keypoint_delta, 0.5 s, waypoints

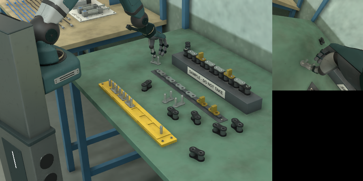R 57 896 1885, 0 100 0, 75 0 66, 21, tips 15 29 124, 21 65 125, 4 65 125. Base. Camera 950, -2 50 87, 100 5 0

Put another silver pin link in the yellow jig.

R501531500509499510489499492t500507500i500492500m500491500 B500500500
